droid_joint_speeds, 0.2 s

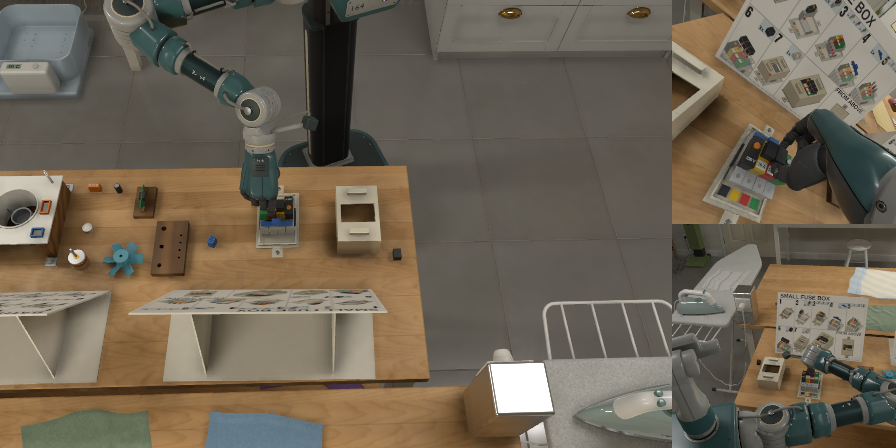R joints 88 91 -99 127 48 -64 69, 443 -364 84, 1 0 -100, 93 -38 0, 11, tips 15 29 124, 16 64 125, 6 45 63, -10 43 56, -22 41 51. Torso joints 694. Base. Camera 1096 -512 1172, -44 21 -87, 38 92 2

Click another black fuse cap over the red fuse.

[0.00, 0.00, 0.00, 0.01, 0.00, 0.00, 0.00, 0.85, 0.002, -0.019, 0.000, 0.000, 0.018, 0.000, 0.000, 0.000, 0.005, 0.000, 0.000, 0.000, 0.000, 0.000, 0.000, 0.000, 0.000, 0.000, 0.00]
